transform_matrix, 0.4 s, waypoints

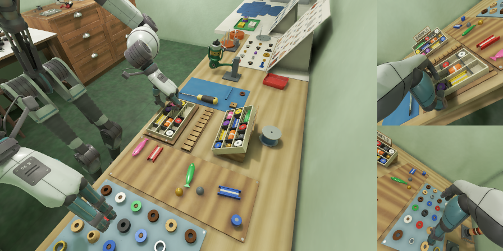R 583 -333 171, 0 0 -100, 100 0 0, 119, tips 21 -14 152, 30 130 154, 6 130 155. L 494 154 26, 4 0 -100, -100 -1 -4, 20, tips 24 -29 134, 26 -84 135, 9 -55 80. Base. Camera 876 -366 582, -33 60 -73, 89 45 -3
right matrix: 0.001 1.000 -0.001 0.583 1.000 -0.001 0.002 -0.333 0.002 -0.001 -1.000 0.171; gripper: 0.119; thumb: 0.021 -0.014 0.152; index: 0.030 0.130 0.154; middle: 0.006 0.130 0.155
left matrix: 0.008 -0.999 0.038 0.494 -1.000 -0.008 0.001 0.154 -0.001 -0.038 -0.999 0.026; gripper: 0.020; thumb: 0.024 -0.029 0.134; index: 0.026 -0.084 0.135; middle: 0.009 -0.055 0.080
base: 0.000 0.000 0.000

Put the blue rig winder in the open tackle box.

left matrix: -0.014 -0.999 0.038 0.499 -1.000 0.014 0.000 0.148 -0.001 -0.038 -0.999 0.042; gripper: 0.022; thumb: 0.024 -0.029 0.133; index: 0.025 -0.088 0.135; middle: 0.009 -0.054 0.092
